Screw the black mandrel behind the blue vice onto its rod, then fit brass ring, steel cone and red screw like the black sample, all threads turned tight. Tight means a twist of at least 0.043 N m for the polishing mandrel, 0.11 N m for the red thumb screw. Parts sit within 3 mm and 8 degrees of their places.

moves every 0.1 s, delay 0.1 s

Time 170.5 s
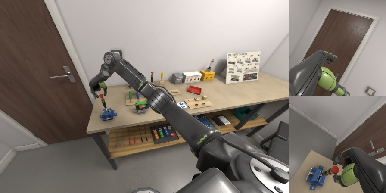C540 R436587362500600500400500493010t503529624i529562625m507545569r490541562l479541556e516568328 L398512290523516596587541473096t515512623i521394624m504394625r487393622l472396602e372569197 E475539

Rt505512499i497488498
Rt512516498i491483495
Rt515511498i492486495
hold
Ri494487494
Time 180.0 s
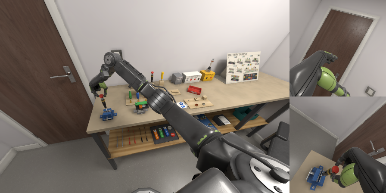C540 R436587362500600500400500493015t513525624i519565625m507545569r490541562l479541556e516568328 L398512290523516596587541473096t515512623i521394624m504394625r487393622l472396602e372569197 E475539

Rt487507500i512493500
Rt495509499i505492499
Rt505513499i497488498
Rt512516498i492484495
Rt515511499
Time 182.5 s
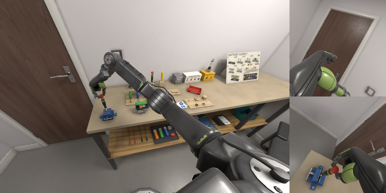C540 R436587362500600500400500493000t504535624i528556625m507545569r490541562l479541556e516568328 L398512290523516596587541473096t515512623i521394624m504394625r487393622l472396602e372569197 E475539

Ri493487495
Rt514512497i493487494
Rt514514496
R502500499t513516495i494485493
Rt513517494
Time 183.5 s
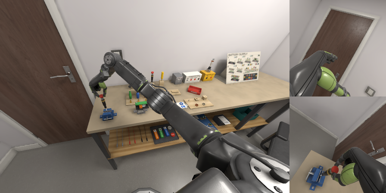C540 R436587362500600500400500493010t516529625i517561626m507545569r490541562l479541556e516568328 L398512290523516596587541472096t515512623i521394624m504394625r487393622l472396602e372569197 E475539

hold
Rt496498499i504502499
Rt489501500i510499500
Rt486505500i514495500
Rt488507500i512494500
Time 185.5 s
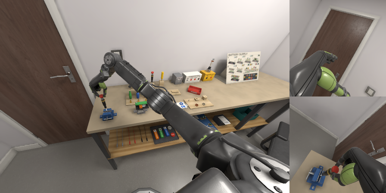C540 R436587362500600500400500493012t518528624i515563626m507545569r490541562l479541556e516568328 L398512290523516596587541473096t515512623i521394624m504394625r487393622l472396602e372569197 E475539

Rt497497500i502503500
Rt491500500i508501500
Rt486504500i513497500
Rt486507500i513494500
Rt493508499i507492499
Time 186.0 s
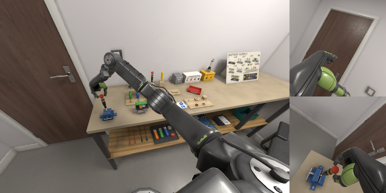C540 R436587362500600500400500493010t504529625i528562626m507545569r490541562l479541556e516568328 L398512290523516596587541473096t515512623i521394624m504394625r487393622l472396602e372569197 E475539

Rt503511499i498489498
Rt511515498i492484495
Rt513516497i491483494
Rt515510498i493487495
Rt515511498
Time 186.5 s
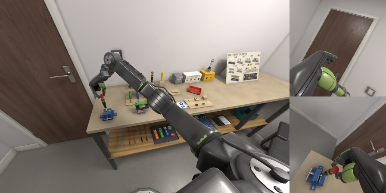C540 R436587362500600500400500493001t504535624i527556626m507545569r490541562l479541556e516568328 L398512290523516596587541473096t515512623i521394624m504394625r487393622l472396602e372569197 E475539

Rt515512497i494487494
Rt514514496i493486493
Rt514515494i493485492
Rt513517494
Rt512519493i498482493
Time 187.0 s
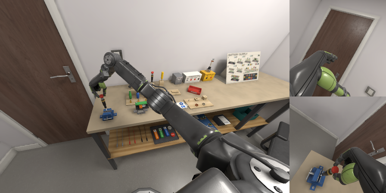C540 R436587362500600500400500492008t512530625i520560626m507545569r490541562l479541556e516568328 L398512290523516596587541473096t515512623i521394624m504394625r487393622l472396602e372569197 E475539

Ri499482493
hold
Rt502498500i497502500
Rt501496499i499504500
Rt499496500i501504500
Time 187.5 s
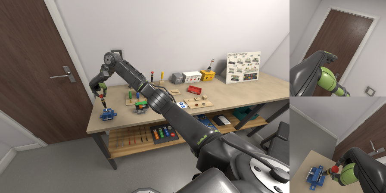C540 R436587362500600500400500493012t517527625i515564626m507545569r490541562l479541556e516568328 L398512290523516596587541473096t515512623i521394624m504394625r487393622l472396602e372569197 E475539

Rt494498500i506502500
Rt488502500i511498500
Rt486506500i514494500
Rt490508500i510493500
Rt499510499i502491498
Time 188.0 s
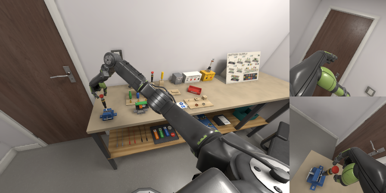C540 R436587362500600500400500493008t502530625i530560626m507545569r490541562l479541556e516568328 L398512290523516596587541472096t515512623i521394624m504394625r487393622l472396602e372569197 E475539

Rt508514498i493486496
Rt513516497i491483494
Rt515510498i493487495
Ri493487495
Rt515511497i493487494
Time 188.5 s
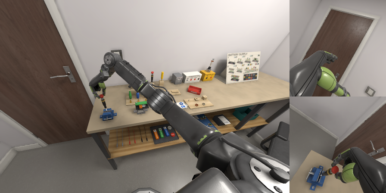C540 R436587362500600500400500493003t506533625i527556626m507545569r490541562l479541556e516568328 L398512290523516596587541473096t515512623i521394624m504394625r487393622l472396602e372569197 E475539

Rt514514496i493486493
Rt514516495
Rt513517494i494484493
Rt513518493
Rt512519493i496482493
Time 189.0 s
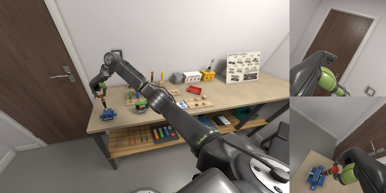C540 R436587362500600500400500492008t512530625i520560626m507545569r490541562l479541556e516568328 L398512290523516596587541472096t515512623i521394624m504394625r487393622l472396602e372569197 E475539

hold
R502499499t504500500i497501500
Rt501497500i500504500
Rt499496500i500504500
Rt496497499i504503499
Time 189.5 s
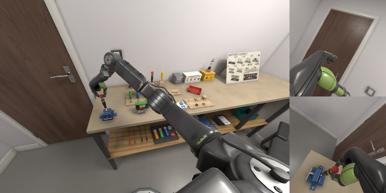C540 R436587362500600500400500493013t518527625i515564626m507545569r490541562l479541556e516568328 L398512290523516596587541473096t515512623i521394624m504394625r487393622l472396602e372569197 E475539

Rt490500500i509500500
Rt485505500i513496500
Rt487507500i512493500
Rt495509499i505492499
Rt505512498i496488497
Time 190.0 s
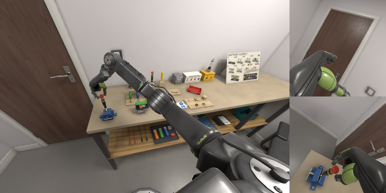C540 R436587362500600500400500493005t502532624i531559626m507545569r490541562l479541556e516568328 L398512290523516596587541473096t515512623i521394624m504394625r487393622l472396602e372569197 E475539

Rt512516498i491484495
Rt515511499
hold
Rt514511497
Ri494486493
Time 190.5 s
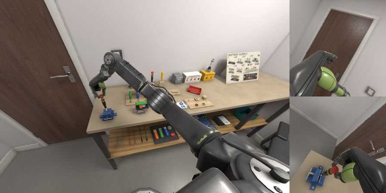C540 R436587362500600500400500493003t507533625i527557626m507545569r490541562l479541556e516568328 L398512290523516596587541472096t515512623i521394624m504394625r487393622l472396602e372569197 E475539

Rt513514495i493485493
Rt513516494i493484492
hold
Rt511519493i497482493
hold
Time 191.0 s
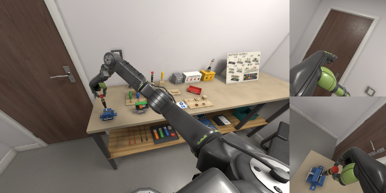C540 R436587362500600500400500493009t514530625i518561626m507545569r490541562l479541556e516568328 L398512290523516596587541472096t515512623i521394624m504394625r487393622l472396602e372569197 E475539

Rt503500499i497500500
Rt501498500i499502500
Rt500496500i499504500
Rt499497500i502503500
Rt493499500i507501500
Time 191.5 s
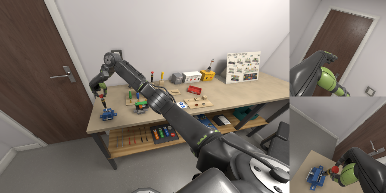C540 R436587362500600500400500493014t517526625i515565626m507545569r490541562l479541556e516568328 L398512290523516596587541473096t515512623i521394624m504394625r487393622l472396602e372569197 E475539

Rt487503500i512498500
Rt485506500i513494500
Rt491508499i508493499
Rt501511499i500490498
Rt510515498i493485496
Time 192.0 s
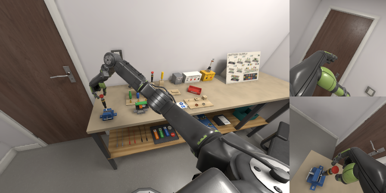C540 R436587362500600500400500493003t502534624i530557625m507545569r490541562l479541556e516568328 L398512290523516596587541473096t515512623i521394624m504394625r487393622l472396602e372569197 E475539

Rt513516497i491483494
Rt515510498i493487495
hold
Rt514512497
Rt514514496i494486493
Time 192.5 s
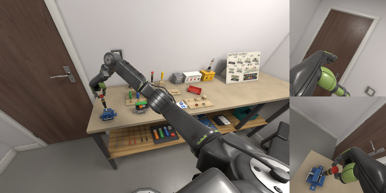C540 R436587362500600500400500493004t507532625i527557626m507545569r490541562l479541556e516568328 L398512290523516596587541473096t515512623i521394624m504394625r487393622l472396602e372569197 E475539

Rt513515494i493485492
Rt513517494
Rt512518493i496483493
R502499499i498482493
Rt509520493
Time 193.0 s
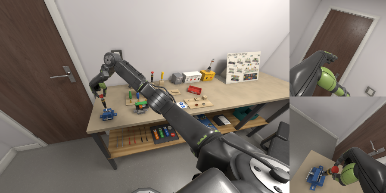C540 R436587362500600500400500493009t515530625i517561626m507545569r490541562l479541556e516568328 L398512290523516596587541473096t515512623i521394624m504394625r487393622l472396602e372569197 E475539

Rt503499500i498501500
Rt501496500i500504500
Rt500496500i500504500
Rt495497500i504502500
Rt489501500i510499500
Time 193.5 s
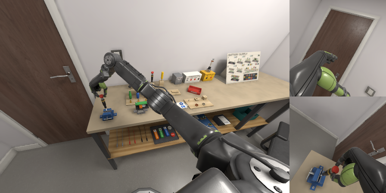C540 R436587362500600500400500493015t516526625i516565626m507545569r490541562l479541556e516568328 L398512290523516596587541473096t515512623i521394624m504394625r487393622l472396602e372569197 E475539

Rt486505500i514495500
Rt488507500i512494500
Rt497509499i504492499
Rt507513498i495487496
Rt513517497i491483494
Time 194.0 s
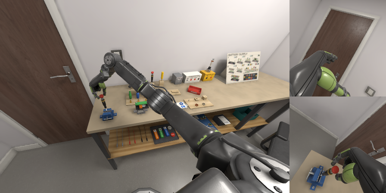C540 R436587362500600500400500493001t503535624i529556625m507545569r490541562l479541556e516568328 L398512290523516596587541473096t515512623i521394624m504394625r487393622l472396602e372569197 E475539

Rt514511498i492487495
Rt514510498
Rt514511497
Rt514513496i494486494
Rt514515495i494485493
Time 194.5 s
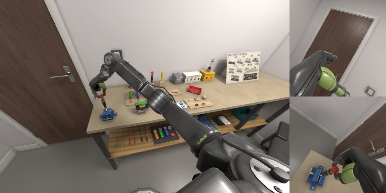C540 R436587362500600500400500493005t508532625i526558626m507545569r490541562l479541556e516568328 L398512290523516596587541473096t515512623i521394624m504394625r487393622l472396602e372569197 E475539

Rt513517494
Ri495483493
Rt511519493
Ri497482493
Rt504500499i496501499
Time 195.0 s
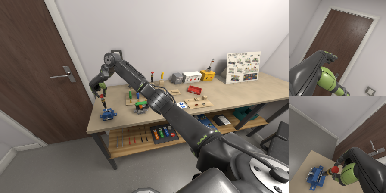C540 R436587362500600500400500492009t515529625i517561626m507545569r490541562l479541556e517568328 L398512290523516596587541473096t515512623i521394624m504394625r487393622l472396602e372569197 E475539

Rt503498500i498503500
Rt501496500i499505500
Rt498497500i503503500
Rt491499500i508501500
Rt486504500i513496500
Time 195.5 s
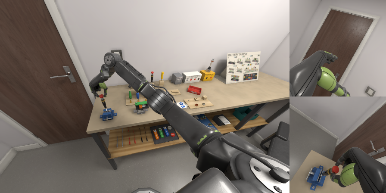C540 R436587362500600500400500493015t514525625i519566626m507545569r490541562l479541556e516568328 L398512290523516596587541473096t515512623i521394624m504394625r487393622l472396602e372569197 E475539

Rt486507500i513493500
Rt493508499i507492499
Rt503512499i498489498
Rt511515498i492484495
Rt513516497i491483494
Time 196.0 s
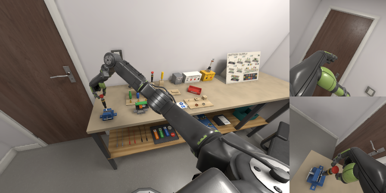C540 R436587362500600500400500493000t504535624i529555626m507545569r490541562l479541556e516568328 L398512290523516596587541473096t515512623i521394624m504394625r487393622l472396602e372569197 E475539

Rt515510498i493487495
Rt515511497i493487494
Ri493487493
Rt514514496i492486493
Rt514515495i493485493
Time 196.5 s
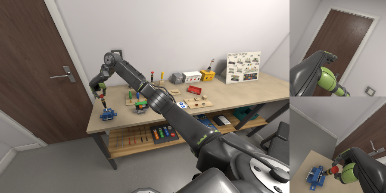C540 R436587362500600500400500492005t508532625i525558626m507545569r490541562l479541556e516568328 L398512290523516596587541472096t515512623i521394624m504394625r487393622l472396602e372569197 E475539

Rt513517494i494484493
Rt512519493
hold
hold
Rt502499500i498502500
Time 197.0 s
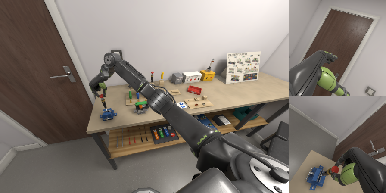C540 R436587362500600500400500492009t516529625i517561626m507545569r490541562l479541556e516568328 L398512290523516596587541472096t515512623i521394624m504394625r487393622l472396602e372569197 E475539

Rt502496500i498505500
Rt501496499i500504499
Rt495498499i506502499
Rt488502500i511498500
Rt485506500i513494500
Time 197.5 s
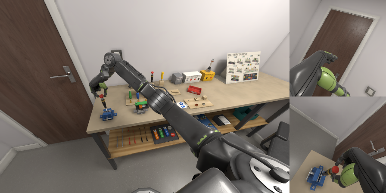C540 R436587362500600500400500493014t511526624i522565625m507545569r490541562l479541556e516568328 L398512290523516596587541473096t515512623i521394624m504394625r487393622l472396602e372569197 E475539

Rt489507500i509493500
R501499499t499510499i502491499
Rt509514499i494486497
Rt513516497i491483494
Rt515510498i493487495
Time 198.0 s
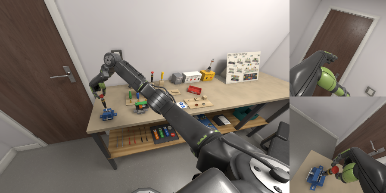C540 R436587362500600500400500493000t504535624i528555626m507545569r490541562l479541556e516568328 L398512290523516596587541473096t515512623i521394624m504394625r487393622l472396602e372569197 E475539

Rt515510498i493487495
Rt515511497i493487494
Rt514513496
Rt514515495i494485493
Rt514517494
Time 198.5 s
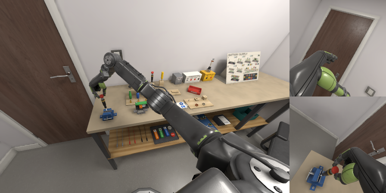C540 R436587362500600500400500492005t507532624i524558626m507545569r490541562l479541556e516568328 L398512290523516596587541473096t515512623i521394624m504394625r487393622l472396602e372569197 E475539

Rt514518494i495484493
hold
hold
Rt507499500i497502500
Rt507497500i498505500
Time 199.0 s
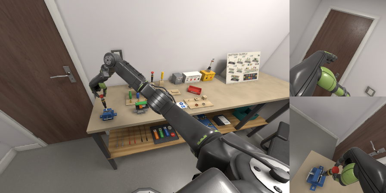C540 R436588362500600500400500492009t512529625i516561626m507545569r490541562l479541556e516568328 L398512290523516596587541473096t515512623i521394624m504394625r487393622l472396602e372569197 E475539

Rt506496500i499505500
Rt498498499i503503499
Rt490500500i509500500
Rt486504500i513496500
Rt487507500i512493500
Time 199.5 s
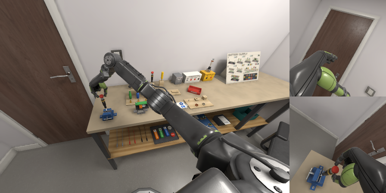C540 R436588362500600500400500493013t507526625i524564626m507545569r490541562l479541556e516568328 L398512290523516596587541473096t515512623i521394624m504394625r487393622l472396602e372569197 E475539

Rt495509499i505492499
Rt505513499i497488498
Rt512516498i491484495
Rt515511498
Rt515510498
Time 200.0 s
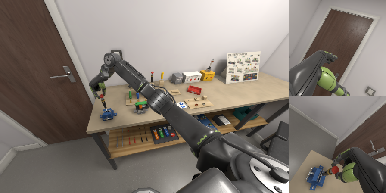C540 R436587362500600500400500493001t504535625i527557626m507545569r490541562l479541556e516568328 L398512290523516596587541473096t515512623i521394624m504394625r487393622l472396602e372569197 E475539

Rt515511497
Rt515513497i494486494
Rt515514496i494486493
Rt516515495i494485493
Rt517516494
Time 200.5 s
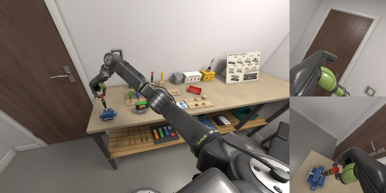C540 R436588362500600500400500492004t504533624i522558626m507545569r490541562l479541556e516568328 L398512290523516596587541473096t515512623i521394624m504394625r487393622l472396602e372569197 E475539

R502499501t517517494
Ri498484493
Rt512518495
Rt511511497i499490496
Rt511500499i499501499
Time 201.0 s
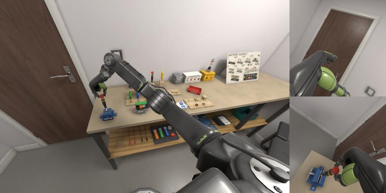C539 R436588362500600500400500492008t506530624i517560625m507545569r490541562l479541556e516568328 L398512290523516596587541473096t515512623i521394624m504394625r487393622l472396602e372569198 E475539

Rt511495500i498506500
hold
Ri500503500
Rt500499500
Ri501501500
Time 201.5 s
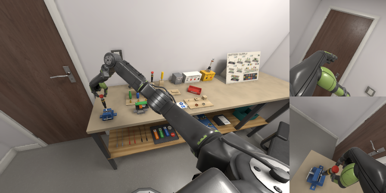C540 R436588362500600500400500493015t517525624i516566625m507545569r490541562l479541556e516568328 L398512290523516596587541473096t515512623i521394624m504394625r487393622l472396602e372569197 E475539

Ri499500500
Rt499501501i499501500m500500502r500500502l500499501
Rt498501501m499500502l500498503
Rt499500501i500499500m499499505r500499504l500499503
Rt499505500i500495500
Rt499506500
Rt499506500i500495500
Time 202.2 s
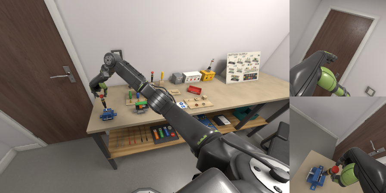C540 R436588362500600500400500493012t515528625i515564626m506544574r490540566l478539559e516568328 L398512290523516596587541473096t515512623i521394624m504394625r487393622l472396602e372569197 E475539

Rt500502499i500498499
Rt501513496i502488496m500500498r500500498l501500499
Rt503523492i504478492m500500497r500500497l501500497
Rt503529489i505473488m500500497r500500497
Rm500500497r500500497l501500497
R501498499500504500500m500500497r500500497
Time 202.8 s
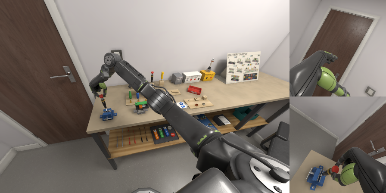C540 R436588362500600500400500493008t515530624i516561625m506544571r490540563l479539556e516568328 L398512290523516596587541473096t515512623i521394624m504394625r487393622l472396602e372569197 E475539

R501498499500511500500m500500497r500500497l501501498
R502498499500516500500m500500497r500500497l500500498
R502498499500517500500
R502498500500517500500t506528489m500500497r500501497l500500498
R502498500500517501500
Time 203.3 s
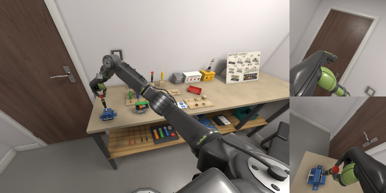C540 R436588362500600500402500520007t511530624i517561625m506544567r490540559l479540553e519572328 L398512290523516596587541472096t515512623i521394624m504394625r487393622l472396602e372569197 E475539

R502498500501517501500m500500497
R502498500500517500500t510528489m500500497r500501499l500501499
R502498500500514500500
R502498501500510500500
R502499500500500500500t514528489i503475489m500501499r499501499l500501499
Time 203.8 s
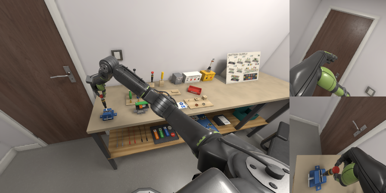C540 R436588362499600500411499545007t509531624i517560625m506544563r490542557l478541552e521575328 L398512290523516596587541472096t515512623i521394624m504394625r487393622l472396602e372569197 E475539

hold
hold
Rt515528489r500501499
hold
Rt515527489i503475489
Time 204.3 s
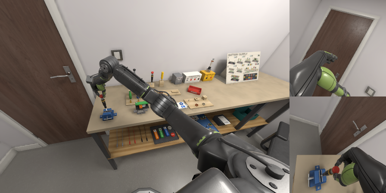C540 R436588362499600500409499542007t510531624i517561625m506545562r490543556l478542551e521575328 L398512290523516596587541473096t515512623i521394624m504394625r487393622l472396602e372569197 E475539

Rt507514496i500488496
Rt499500500i501500500
Rt500498500i501502500
Rt501496500i501504500
Rt503493500i499507500m500499503r500499502l500499502
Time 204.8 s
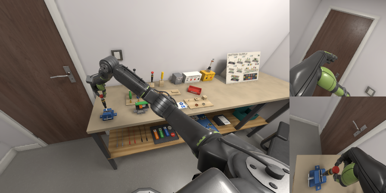C540 R436588362500600500409499542012t509528624i518564625m506545562r490543556l478542551e520574328 L398512290523516596587541473096t515512623i521394624m504394625r487393622l472396602e372569197 E475539

R501499499t504494500i498508500m500499506r500499504l501498505
Rt504497500i498504500r500497505l500499504
Ri499502500m500500506r500499506l500499502
R501493499t501488500i499512500m500500505r500500504l501498503
R502483498t501481500i499519500m500500502r500501503
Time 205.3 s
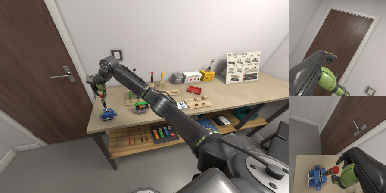C540 R436587362500600500410500543024t514520624i515573625m506544571r490541563l478539556e520574328 L398512290523516596587541473096t515512623i521394624m504394625r487393622l472396602e372569197 E475539

R503477497504498502500t501484500m500499503r500500502
R505476496509494505500i500508500r500500502l500500502
R507477495511492507500
R508479493512492508500m500500501r500499501l500501501
R508481492513491508500l500501501
